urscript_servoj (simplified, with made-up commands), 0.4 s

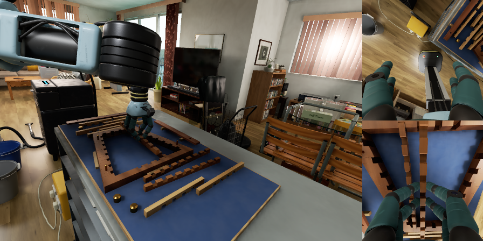R joints 39 87 -52 117 -97 80 64, 378 -386 76, -2 1 -100, -82 57 2, 6, tips 19 -10 131, 19 12 131, -19 11 131, -19 -11 131. L joints 119 47 -93 115 -65 98 -20, 385 144 308, 0 0 -100, 0 -100 0, 112, tips 19 66 131, 19 -66 131, -19 -66 131, -19 66 131. Torso joints 747. Base. Camera -172 -666 372, 91 21 -35, 25 -97 8
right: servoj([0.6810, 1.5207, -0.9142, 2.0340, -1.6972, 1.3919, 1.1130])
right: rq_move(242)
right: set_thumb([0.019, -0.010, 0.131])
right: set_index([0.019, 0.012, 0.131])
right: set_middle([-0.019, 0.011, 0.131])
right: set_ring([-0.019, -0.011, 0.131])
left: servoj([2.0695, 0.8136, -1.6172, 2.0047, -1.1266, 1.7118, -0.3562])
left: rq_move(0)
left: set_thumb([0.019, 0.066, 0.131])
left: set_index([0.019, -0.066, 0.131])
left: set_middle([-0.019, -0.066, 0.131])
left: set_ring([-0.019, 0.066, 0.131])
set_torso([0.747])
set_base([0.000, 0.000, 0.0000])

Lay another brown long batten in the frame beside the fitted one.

right: servoj([0.6547, 1.5057, -0.9353, 2.0213, -1.7291, 1.3475, 1.1135])
right: rq_move(255)
right: set_thumb([0.019, 0.008, 0.121])
right: set_index([0.019, -0.015, 0.115])
right: set_middle([-0.019, -0.017, 0.116])
right: set_ring([-0.019, 0.016, 0.115])
set_base([0.000, 0.000, 0.0004])
